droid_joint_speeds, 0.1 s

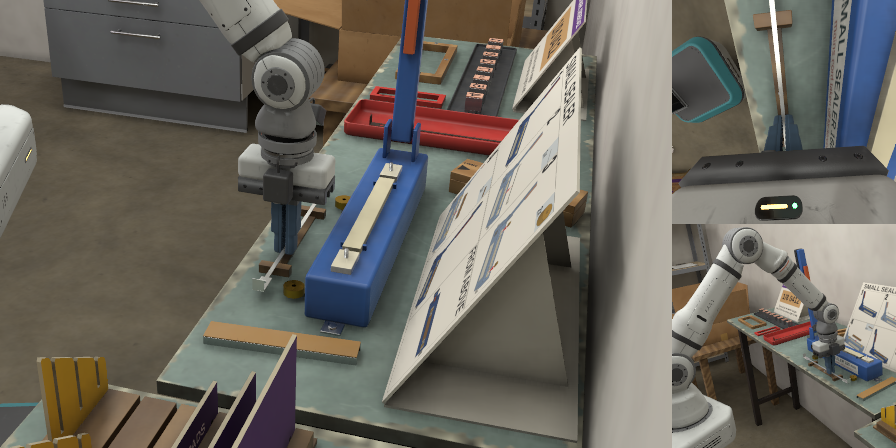R joints 21 37 104 0 39 -91, 554 -194 22, 0 0 -100, 94 -35 0, 4. Torso joints 443. Base. Camera 506 -1198 592, 10 88 -47, 100 -9 4

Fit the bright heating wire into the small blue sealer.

[0.00, -0.23, -0.07, 0.00, 0.31, 0.00, 1.00, 0.000, 0.000, 0.000, 0.00]
